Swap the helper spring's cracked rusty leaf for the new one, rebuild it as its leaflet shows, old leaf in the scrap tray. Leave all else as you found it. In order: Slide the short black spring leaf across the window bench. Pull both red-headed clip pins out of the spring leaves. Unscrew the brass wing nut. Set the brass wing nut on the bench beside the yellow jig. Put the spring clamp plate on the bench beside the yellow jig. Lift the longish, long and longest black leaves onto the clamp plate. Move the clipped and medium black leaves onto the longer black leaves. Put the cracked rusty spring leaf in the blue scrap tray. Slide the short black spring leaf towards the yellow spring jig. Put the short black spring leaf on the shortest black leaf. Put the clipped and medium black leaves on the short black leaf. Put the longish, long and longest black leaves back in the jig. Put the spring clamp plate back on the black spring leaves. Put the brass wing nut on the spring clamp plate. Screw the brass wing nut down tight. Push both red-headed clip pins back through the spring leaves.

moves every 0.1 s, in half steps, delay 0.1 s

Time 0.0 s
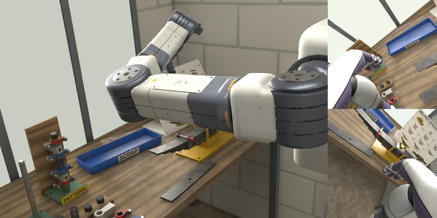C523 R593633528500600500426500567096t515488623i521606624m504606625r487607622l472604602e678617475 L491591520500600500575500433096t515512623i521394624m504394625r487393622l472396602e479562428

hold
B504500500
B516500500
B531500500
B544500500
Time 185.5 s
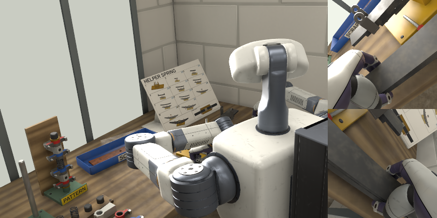C523 R604687648516597520425499566026t516526623i523570625m506564624r490543556l478542551e648643548 L521686553490599491569501428027t516475623i523428625m506437623r490457556l478458551e470632497

R495396487 L501400497e498426505
R495406487e498476507 L500408496e498422505
R494406490e497474508 L503406497e501418502
R492406490e493474509 L499408498e499424498
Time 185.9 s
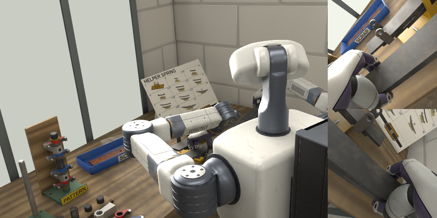C523 R604672648516597520425499566026t516526623i523570625m506564624r490543556l478542551e648638549 L521671553489599491569501428027t516475623i523428625m506437623r490457556l478458551e470618498

R487410490e488480513 L493414498e496430495
R471424496e475484518 L478426504e489436487
R453438505e462488523 L461440511e478448483
R438452511e451490528 L446454517e469468480
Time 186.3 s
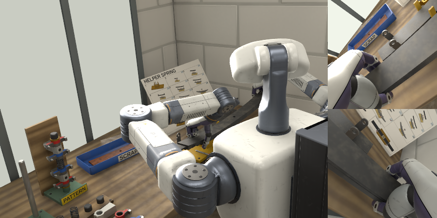C523 R602661649515597520425498566026t516526623i523569625m506564624r490543556l478542551e643635553 L518661554489599491569501428027t516475623i523428625m506437623r490457556l478458551e468608496

R430458514e444490528 L438460522e467482481
R430462514e442490527 L438462522e467486481
R433462515e439488526 L441464521e470490484
R442466516e440486523 L450468521e479494489
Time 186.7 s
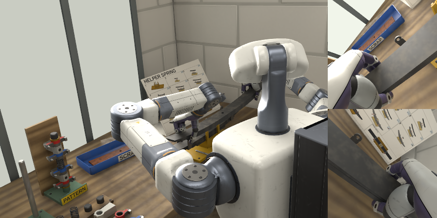C523 R589659654516597520425499566026t516526623i523570625m506564624r490543556l478542551e630634558 L505658560489599491569501428027t516475623i523428625m506437623r490457556l478458551e462607492

R447472518e440484521 L456474526e484494491
R452476521e441482519 L461480528e490496497
R456478519e442480516 L465480526e493498498
R466476511e453482512 L475478518e496498500
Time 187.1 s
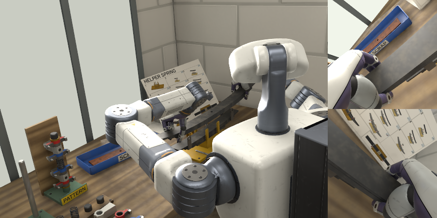C523 R580660661516597519425499566026t516526623i523570625m506564624r490543556l478542551e618631562 L496660567489599491569501428027t516475623i523428625m506437623r490457556l478458551e460609491

R475470503e466484507 L484472508e498494501
R484466493e484490504 Le498490501
Re496492501 L502466495e497490499
Le502488499
